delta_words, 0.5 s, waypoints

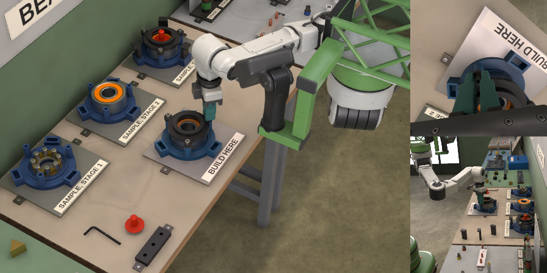R 17 1286 1281, 0 100 0, 25 0 -97, 11. Base. Camera 1364, 0 73 68, 100 0 0

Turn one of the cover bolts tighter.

R up 1 cw 63 close 4 B500500500
